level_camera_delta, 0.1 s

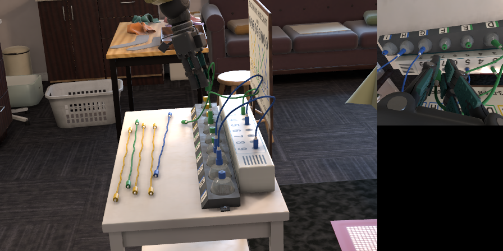R 6 471 1713, 26 96 -14, 38 3 92, 12. Base. Camera 1515, -2 33 94, 100 6 0

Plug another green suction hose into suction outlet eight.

R543505481502503496488 B500500500
